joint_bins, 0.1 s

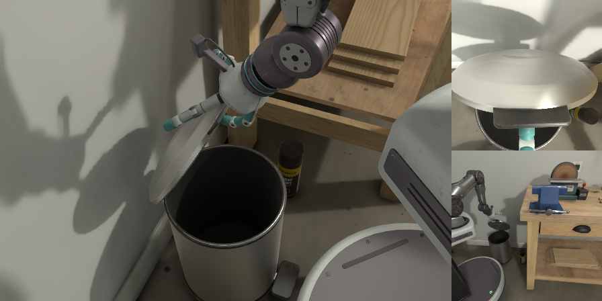R joints -38 64 124 -46 113, 393 260 585, 49 38 -79, 33 -92 -24, 119, tips 0 -93 106, 80 46 108, -22 12 122. Torso joints 440. Camera -79 404 1086, 60 -20 -78, -37 -93 -4

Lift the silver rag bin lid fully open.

127 127 117 131 133 255 128 128 128 128 128 128 129 127 129 128
